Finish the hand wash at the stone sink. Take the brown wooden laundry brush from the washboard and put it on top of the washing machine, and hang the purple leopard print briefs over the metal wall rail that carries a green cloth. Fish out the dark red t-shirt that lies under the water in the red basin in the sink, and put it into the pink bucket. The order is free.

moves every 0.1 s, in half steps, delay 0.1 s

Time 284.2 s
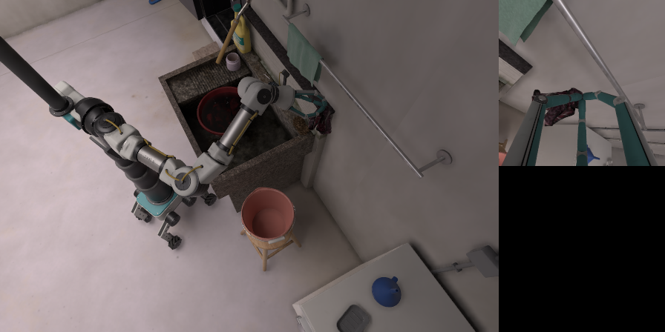C564 R542728419586550511536457417001t500494699i505504699m494504698e425720345

hold
hold
hold
hold
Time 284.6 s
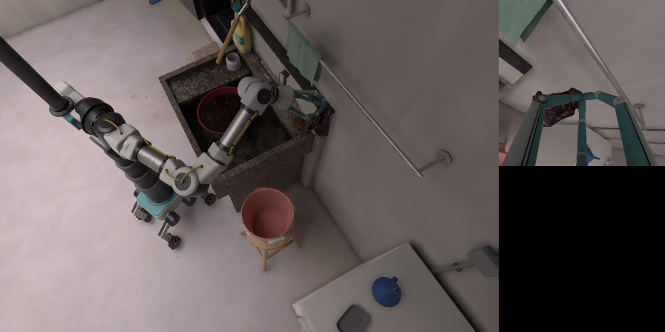C564 R542728419586550511536457417001t500494699i505504699m494504698e425720345

hold
hold
hold
hold
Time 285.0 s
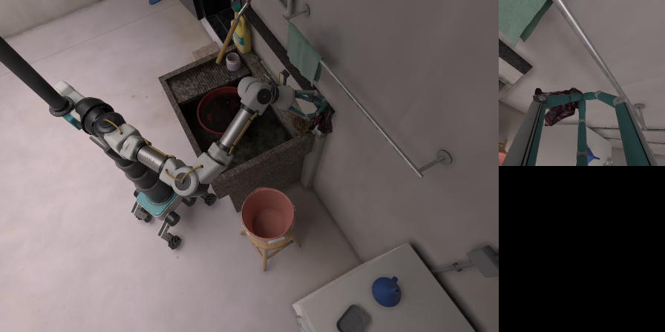C564 R542728419586550511536457417001t500494699i505504699m494504698e425720345

hold
hold
hold
hold
